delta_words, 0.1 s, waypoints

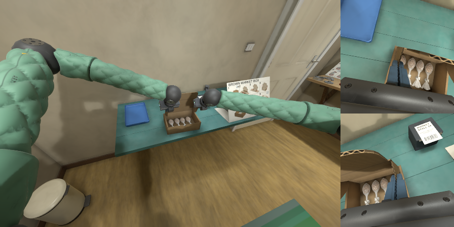R 186 450 633, -12 72 68, 99 2 16, 2. L -18 449 585, -14 84 52, 96 -2 28, 2. Base. Head 4 39. Camera 616, 0 63 77, 100 0 0

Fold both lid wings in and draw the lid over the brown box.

R right 7 down 29 near 24 tipaway 17 ccw 1 tipleft 3 close 2 L right 5 down 28 near 25 tipaway 17 cw 1 tipleft 4 close 2 B500500500 E499500
